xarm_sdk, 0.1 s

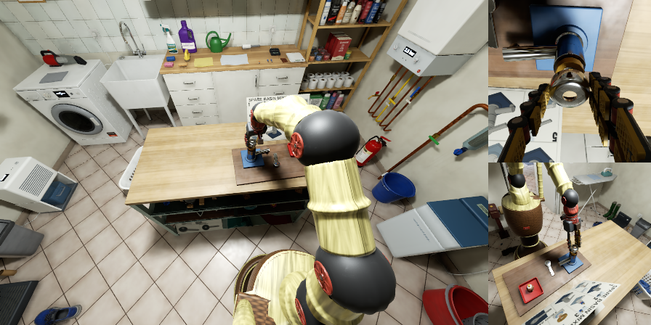R 692 278 1043, 29 13 -95, -41 91 0, 50. Camera 51 207 1736, 57 11 -81, 18 -98 0
arm.set_servo_cartesian([692.2, 278.2, 1042.8, -180.0, 18.7, -155.9])
arm.set_gripper_position(322)

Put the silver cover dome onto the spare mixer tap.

arm.set_servo_cartesian([691.2, 279.1, 1035.4, -179.8, 18.8, -155.8])
arm.set_gripper_position(264)
